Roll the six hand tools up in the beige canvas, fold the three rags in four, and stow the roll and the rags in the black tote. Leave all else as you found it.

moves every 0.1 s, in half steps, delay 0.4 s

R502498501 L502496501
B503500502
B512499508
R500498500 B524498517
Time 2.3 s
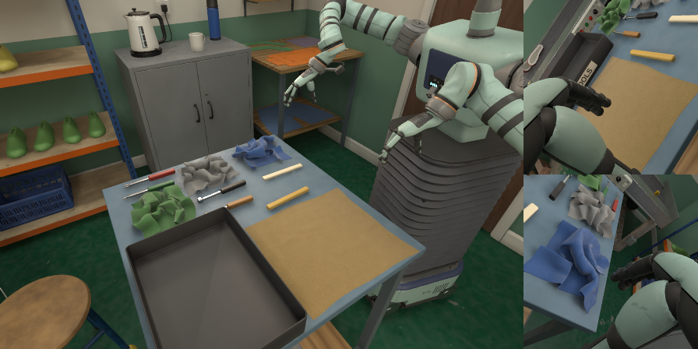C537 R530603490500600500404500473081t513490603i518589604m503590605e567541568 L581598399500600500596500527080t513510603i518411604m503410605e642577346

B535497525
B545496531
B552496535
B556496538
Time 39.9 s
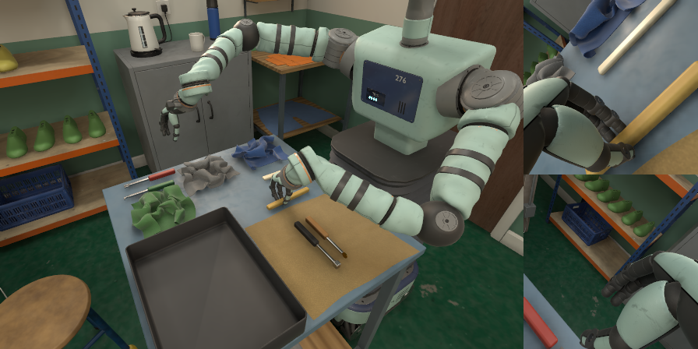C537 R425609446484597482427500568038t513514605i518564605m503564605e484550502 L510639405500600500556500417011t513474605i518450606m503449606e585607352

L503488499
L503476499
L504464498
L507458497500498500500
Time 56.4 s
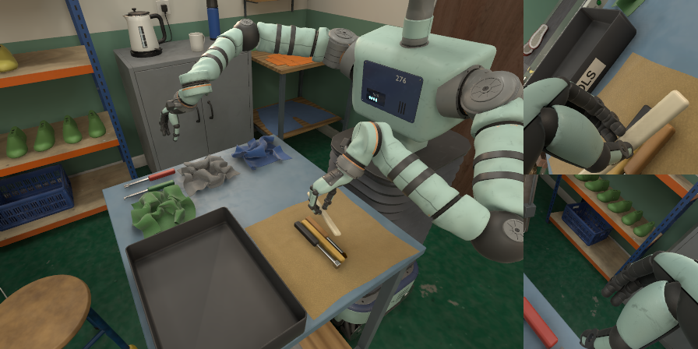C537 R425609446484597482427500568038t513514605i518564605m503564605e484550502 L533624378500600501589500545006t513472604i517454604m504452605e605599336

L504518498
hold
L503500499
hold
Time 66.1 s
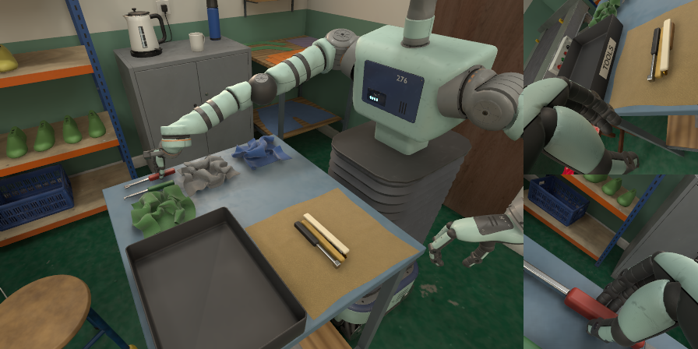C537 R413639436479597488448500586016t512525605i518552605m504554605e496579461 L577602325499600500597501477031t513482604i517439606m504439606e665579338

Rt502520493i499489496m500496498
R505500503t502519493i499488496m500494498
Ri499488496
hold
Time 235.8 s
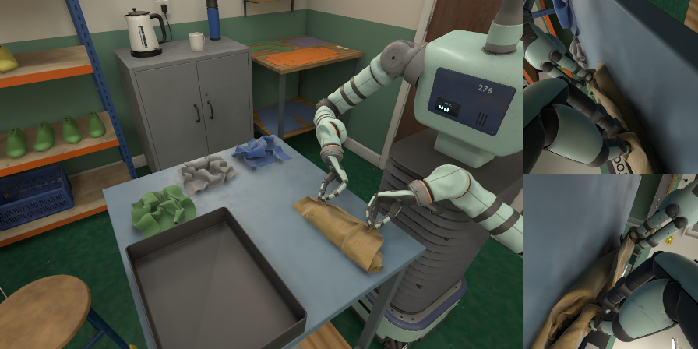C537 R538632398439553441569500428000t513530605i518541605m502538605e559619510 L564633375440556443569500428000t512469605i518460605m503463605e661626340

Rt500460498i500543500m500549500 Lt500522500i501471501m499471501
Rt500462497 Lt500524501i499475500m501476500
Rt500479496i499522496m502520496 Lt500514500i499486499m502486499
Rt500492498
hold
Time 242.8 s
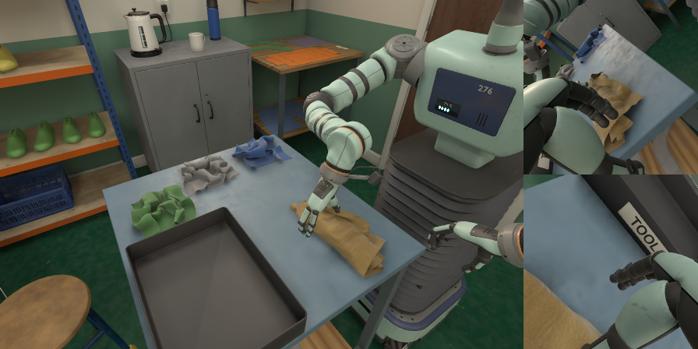C537 R532627372517598512419521445081t513489603i518588605m504590605e539591454 L587615337493599511556514418048t513491604i518431606m504430605e669598314

hold
hold
hold
hold
hold
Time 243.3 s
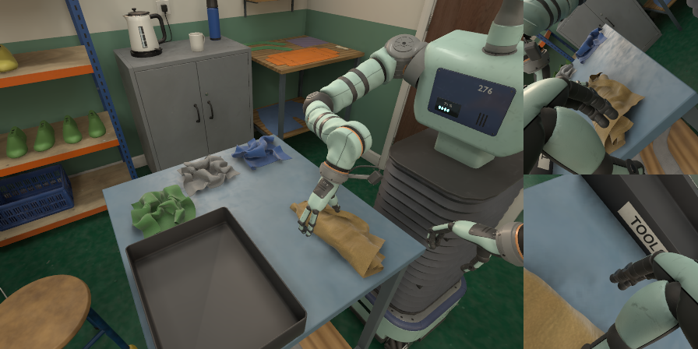C537 R532627372517598512419521445081t513489603i518588605m504590605e539591454 L586615337493599511556514418048t513491604i518431606m504430605e669598314

hold
hold
hold
hold
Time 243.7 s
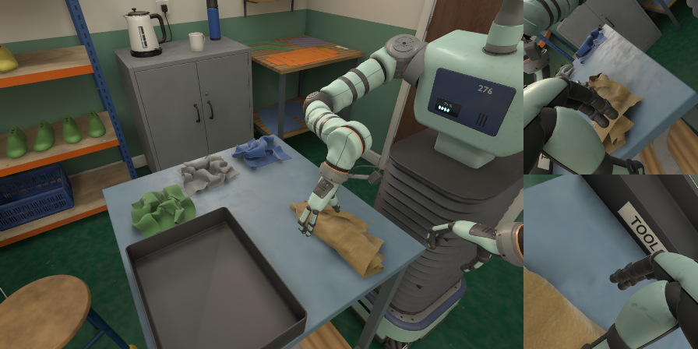C537 R532627372517598512419521445081t513489603i518588605m504590605e539591454 L587615337493599511556514418048t513491604i518431606m504430605e669598314

hold
hold
hold
hold
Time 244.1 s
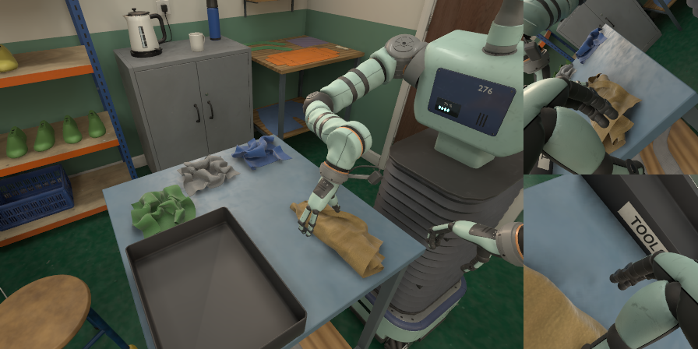C537 R532627372517598512419521445081t513489603i518588605m504590605e539591454 L587615337493599511556514418048t513491604i518431606m504430605e669598314

hold
hold
R502496504499496502500t500505501i500494501m500494500
R505494508496490502500t500511501i500489501m500489500
R509492512495484504500t500512501i500490500m500488500
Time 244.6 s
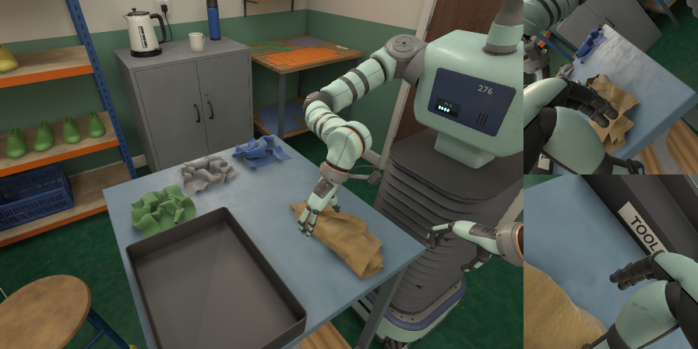C537 R532627372517598512419521445081t513489603i518588605m504590605e539591454 L587615337493599511556514418048t513491604i518431606m504430605e669598314

R511490516494480506500t500512500i500494499m500488500
R513490517492476505500t500511500i500493499m500488500
R514488518492472505500t500510500i500491500m500489500
R517488518491472506500t500505500i500497500m500499500
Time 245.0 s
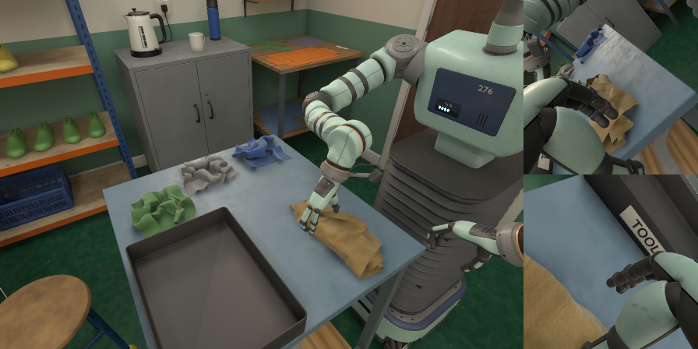C537 R533626373515598511422519441070t513497605i518578607m504582605e538591455 L587615337493599511556514418048t513491604i518431606m504430605e669598314

R514488518491472506500t500501500m500499500
R514490518491472506500i500500499m500499500
R514490518491472506500t500507499i500494499m500496499
R513490517494476506500t500501500i500499500m500498500
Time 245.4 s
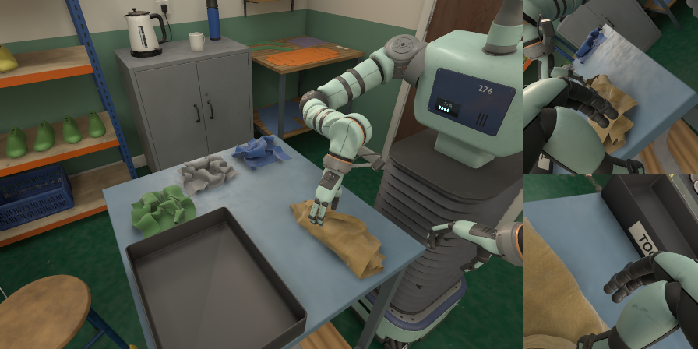C537 R536624376508599507436511424045t513511605i517569606m504568605e536594464 L587615337493599511556514418048t513491604i518431606m504430605e669598314

R512490515495478504500t500502500i500498500m500499500
R510492511496484502500t500499500
R506494509496490502500
R504496505497494501500
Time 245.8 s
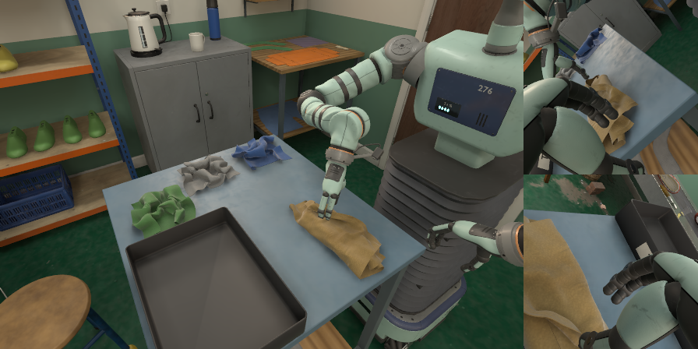C537 R538623379502600503451504413041t513513604i517566605m504566605e536595469 L587615337493599511556514418048t513491604i518431606m504430605e669598314

R501498503500498500500
hold
hold
hold
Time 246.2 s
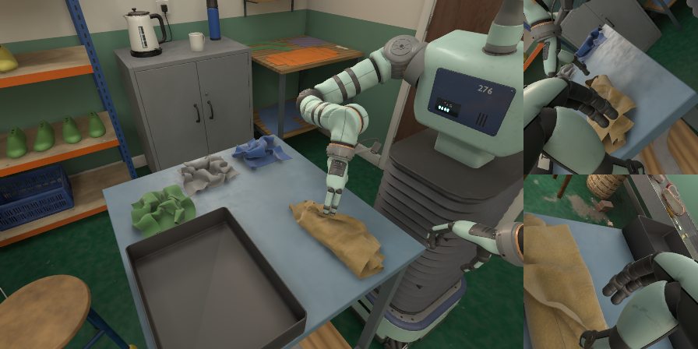C537 R540622381500600500461500408041t513513604i517566605m504566605e536596473 L586615337493599511556514418048t513491604i518431606m504430605e669598314

hold
hold
hold
hold
hold
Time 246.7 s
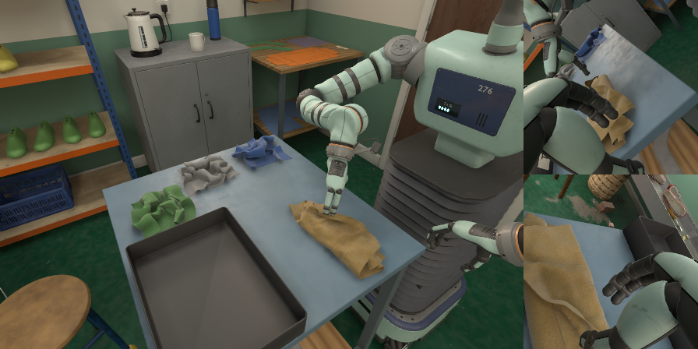C537 R540622381500600500461500408041t513513604i517566605m504566605e535596473 L586615337493599511556514418048t513491604i518431606m504430605e669598314

hold
hold
hold
hold
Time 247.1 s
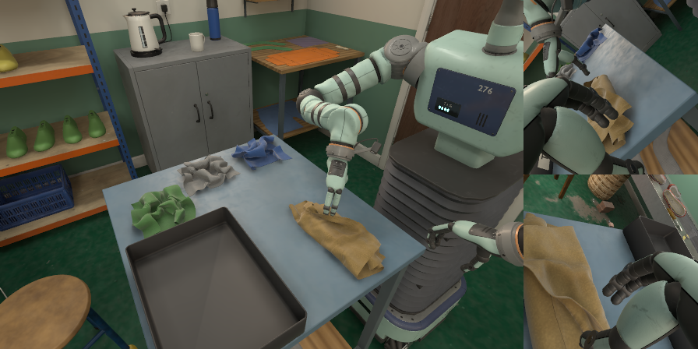C537 R540622381500600500461500408041t513513604i517566605m504566605e535596473 L586615337493599511556514418048t513491604i518431606m504430605e669598314

hold
hold
R498502503504506498500t500502500i500498500m500498500
R493506503507514497500t500505500i500495500m500495500
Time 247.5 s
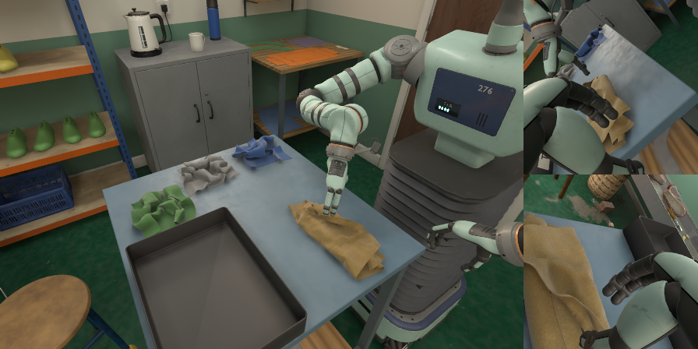C537 R540622381500600500461500408041t513513604i517566605m504566605e535596473 L587615337493599511556514418048t513491604i518431606m504430605e669598314

R490510501508520495500
R488514500510524495500i500499500m500499500
R487516502511524493500t500509498i500495499m500498499
R489514503509520494500t500501500i500499500m500499500
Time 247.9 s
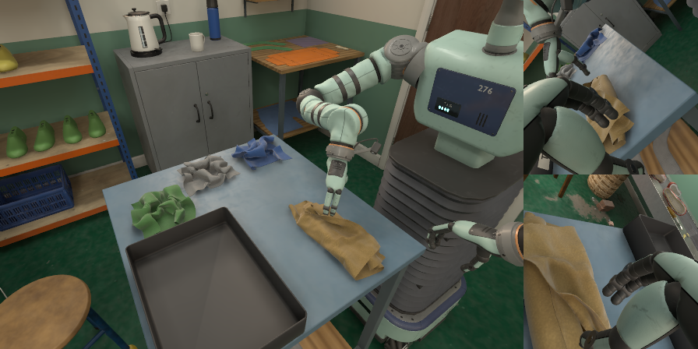C537 R539623381501600502459502409040t513513604i517565605m504566605e535596473 L587615337493599511556514418048t513491604i518431606m504430605e669598314

R492512502507514497500t500507499i500495500m500496500
R496510502503508499500t500497501i500501501m500500501
R499510502
R499510502
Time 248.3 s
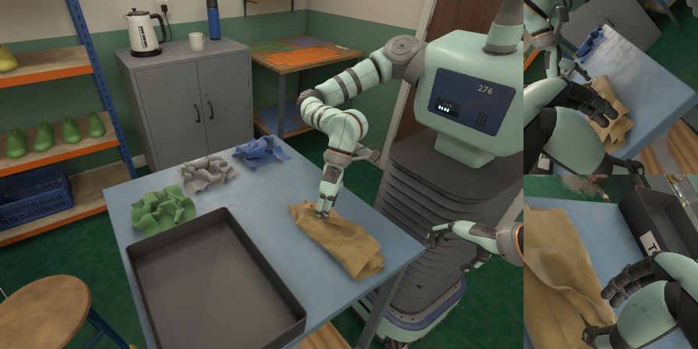C537 R537626381506599509445511417030t513519604i517561605m504562605e536595469 L586615337493599511556514418048t513491604i518431606m504430605e669598314

R499508502500500500500
R501508503
hold
hold
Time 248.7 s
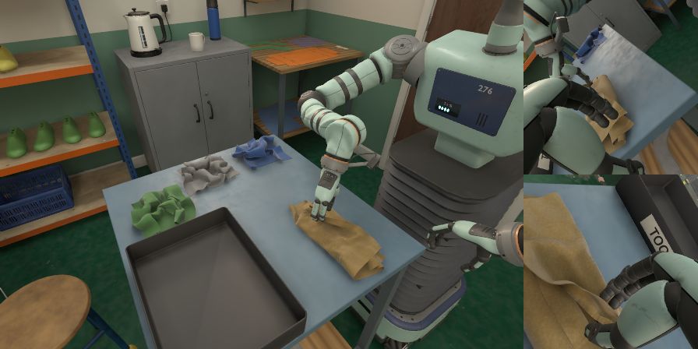C537 R536629381508599511439514422027t513520604i517559605m504560606e536595468 L587615337493599511556514418048t513491604i518431606m504430605e669598314

Ri500501500
hold
Rt500503500i500497500m500497500
R499500502t500505500i500495500m500495500
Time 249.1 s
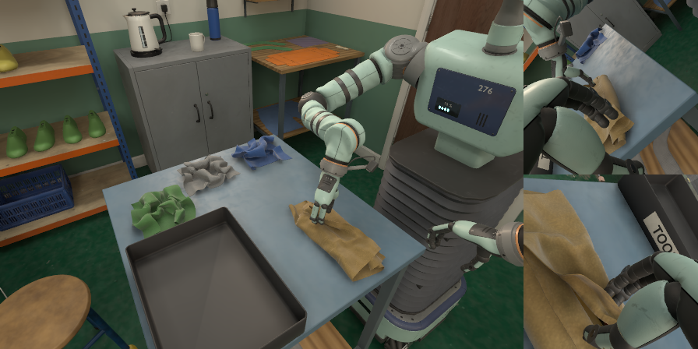C537 R536631381508599511439514422029t513519604i517560605m504560605e537596468 L587615337493599511556514418048t513491604i518431606m504430605e669598314

Ri500495500m500495500
R499498502t500504500i500495500m500495500
R497496501t500504500i500495500m500495500
Rt500504500i500495500m500495500
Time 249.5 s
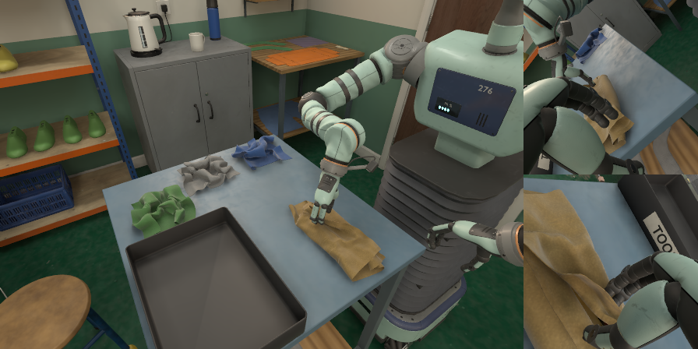C537 R535631381508599511439514422028t513519604i517559605m504560605e537596468 L587615337493599511556514418048t513491604i518431606m504430605e669598314

R500496500t500504500i500495500m500495500
R500496500t500504500i500495500m500495500
R500496500t500504500i500494500m500495500
Rt500504500i500494500m500495500
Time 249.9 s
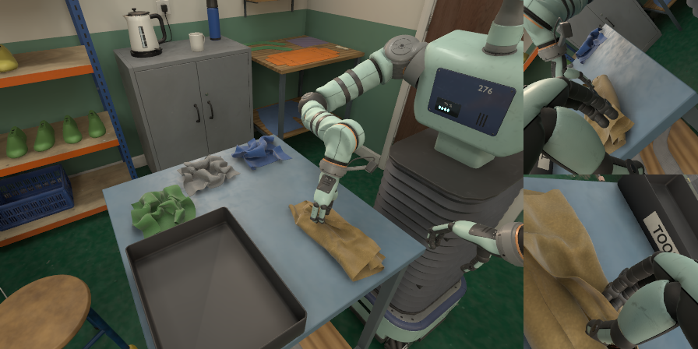C537 R535631381508599511439514422016t513525604i517553605m504553605e537596468 L587615337493599511556514418048t513491604i518431606m504430605e669598314

Rt499505500i500494499m500495500
Rt499505500i500493498m500495500
Rt500505500m500495500
Rt500507500m500495500
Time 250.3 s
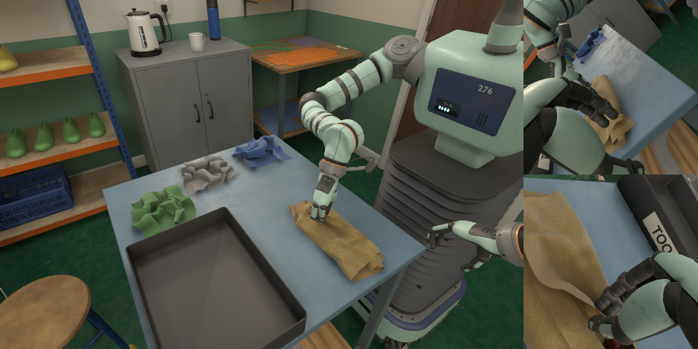C537 R535631380508599511439514422005t513529604i517547606m504547605e537596467 L587615337493599511556514418048t513491604i518431606m504430605e669598314

Rt501506499i500498499m500499499
Rt501513495i499492497m500495497
Rt502522492i498486494m500491496
Rt503526489i497483492m501490495
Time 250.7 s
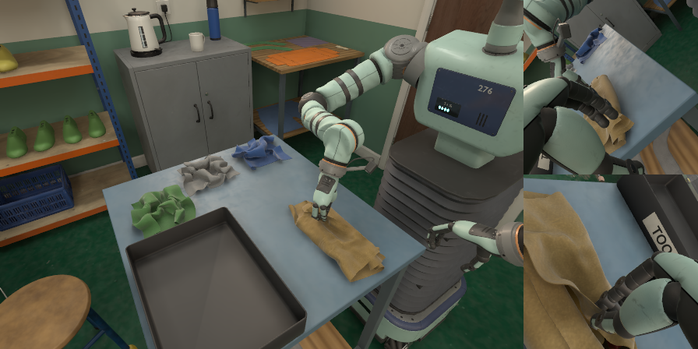C537 R535631380508599511439514422000t512532605i518542605m504541606e537596467 L587615337493599511556514418048t513491604i518431606m504430605e669598314

hold
Rm502493496
hold
hold
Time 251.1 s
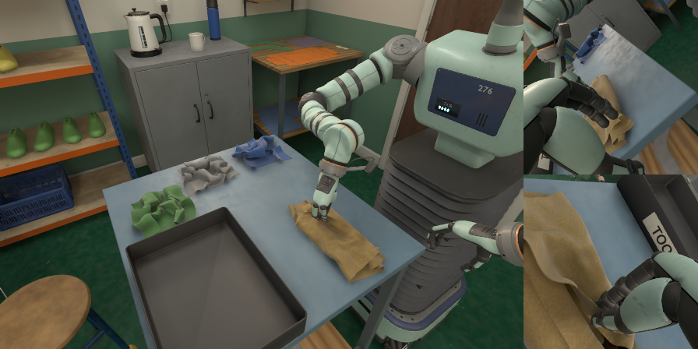C537 R535631380508599511439514422000t512534605i518542605m503539605e537596467 L587615337493599511556514418048t513491604i518431606m504430605e669598314

hold
hold
R499488502499502502500
R497480501496502502500
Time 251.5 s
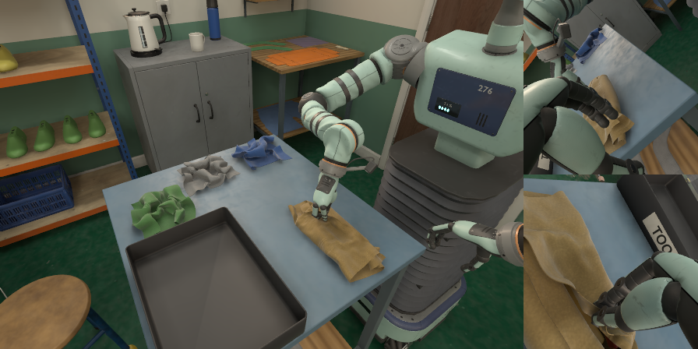C537 R535631380508599511439514422000t512535605i519541605m504538606e537596467 L587615337493599511556514418048t513491604i518431606m504430605e669598314

R496474500495502504500
R496472500495504504500e499498497
R496472502495504504500
R497474501495502504500
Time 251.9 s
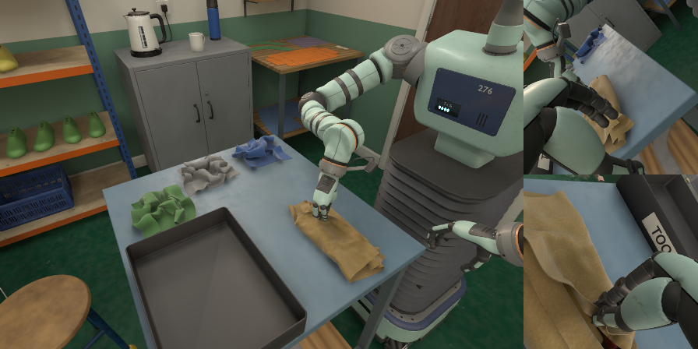C537 R534631380508599511439514422000t513535605i519541605m504539606e537596467 L586615337493599511556514418048t513491604i518431606m504430605e669598314

R497474501495502504500
R499478502
R501480503496502502500
R501482503496502502500
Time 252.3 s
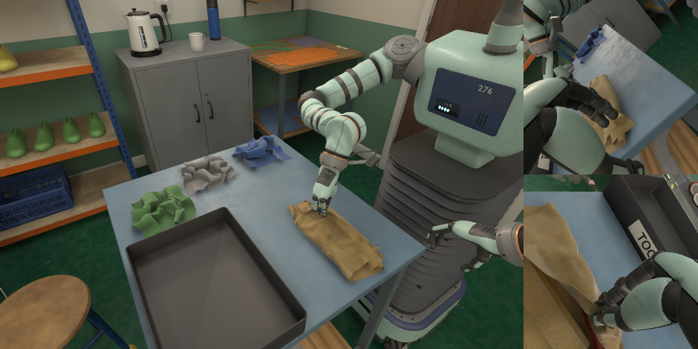C537 R533625380506600507437509423000t513535605i519541605m504539606e536595467 L587615337493599511556514418048t513491604i518431606m504430605e669598314

R502482504498502503500
R502480504498502503500
R502480504496502502500
R502480504496502502500
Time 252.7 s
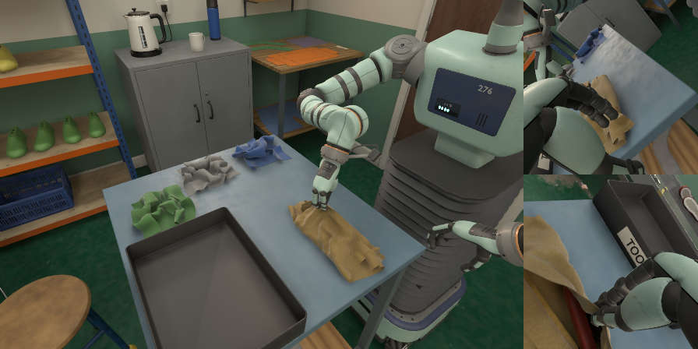C537 R533620379503600504435505424000t513535605i519541605m504539606e535593467 L587615337493599511556514418048t513491604i518431606m504430605e669598314

R501482503
R501484503499502502500
R501488503
hold
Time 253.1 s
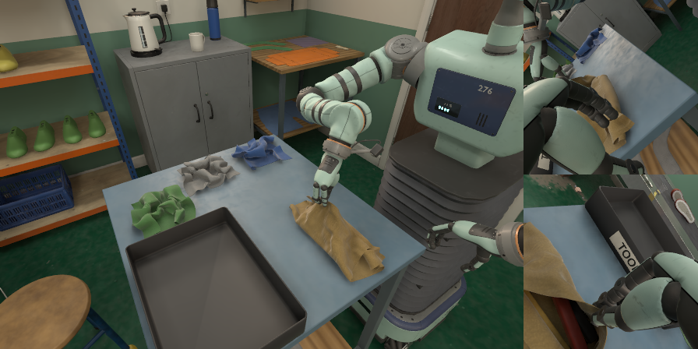C537 R533617379501600502434502425000t513535605i519541605m504539606e535592468 L587615337493599511556514418048t513491604i518431606m504430605e669598314

hold
hold
hold
hold
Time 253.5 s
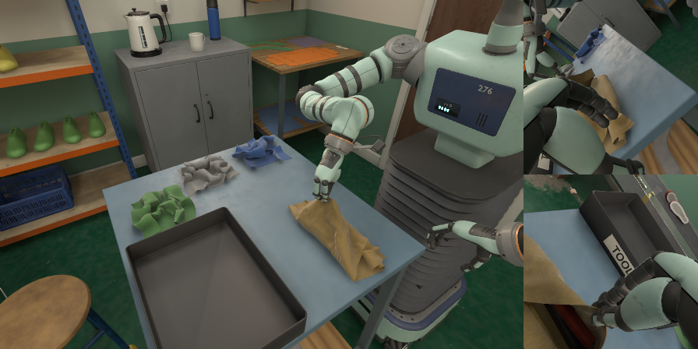C537 R533615379500600501433501426000t513535605i519541605m504539606e534590467 L587615337493599511556514418048t513491604i518431606m504430605e669598314

hold
hold
hold
hold
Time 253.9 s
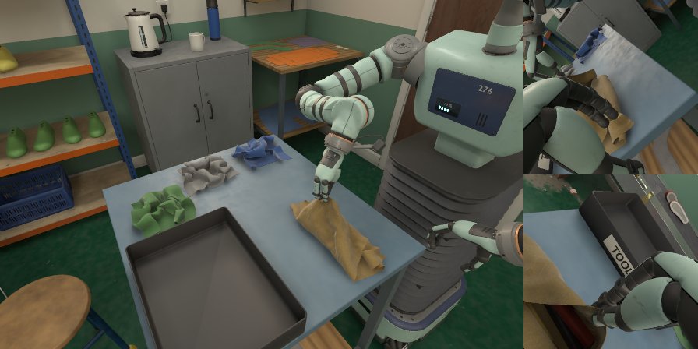C537 R533615379500600501433501426000t513535605i519541605m504539606e534590467 L586615337493599511556514418048t513491604i518431606m504430605e669598314

R502492504497500501500
R506488506496500502500
R506486506
R506486506498500503500
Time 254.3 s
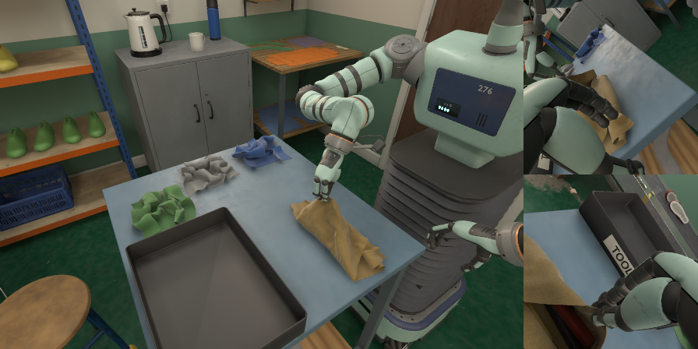C537 R533615379500600501433501426000t513535605i519541605m504539606e534590467 L587615337493599511556514418048t513491604i518431606m504430605e669598314

R507486504496500502500
R507486504496500502500
R506486506
R506486506499500502500
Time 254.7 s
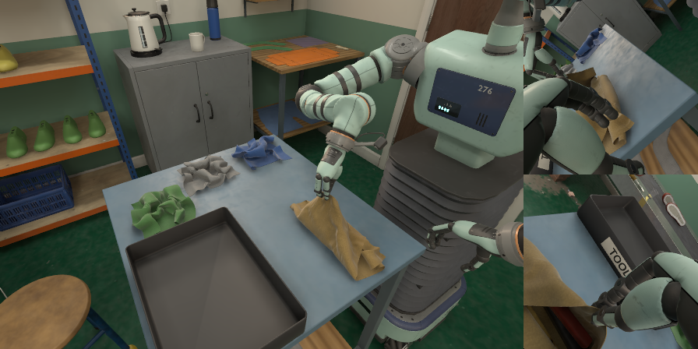C537 R534612380498600499433498426000t513535605i519541605m504539606e534590468 L586615337493599511556514418048t513491604i518431606m504430605e669598314

hold
hold
hold
hold
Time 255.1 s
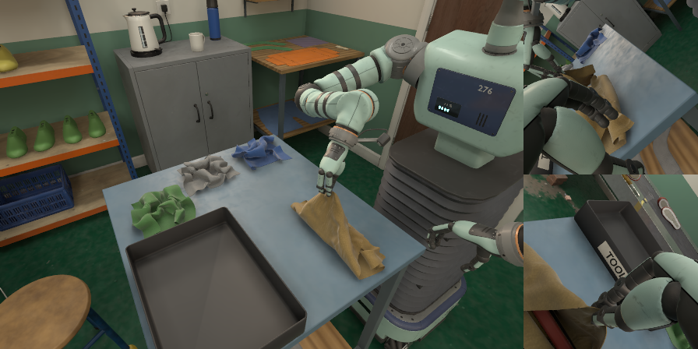C537 R535610380497600497433496426000t513535605i519541605m504539606e533590469 L587615337493599511556514418048t513491604i518431606m504430605e669598314

hold
hold
hold
hold
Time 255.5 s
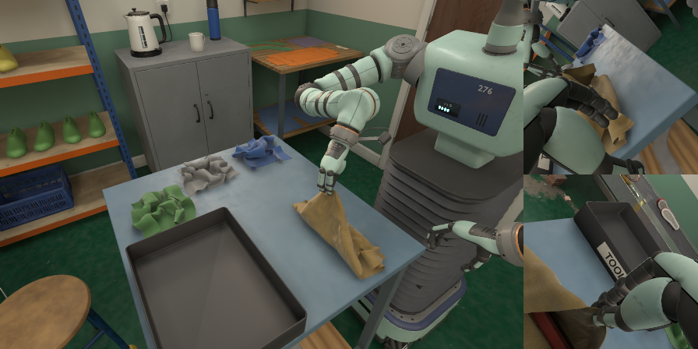C537 R535610381497600497433496426000t513535605i519541605m504539606e533589469 L586615337493599511556514418048t513491604i518431606m504430605e669598314

hold
hold
R502492504497500501500
R506488506496500502500
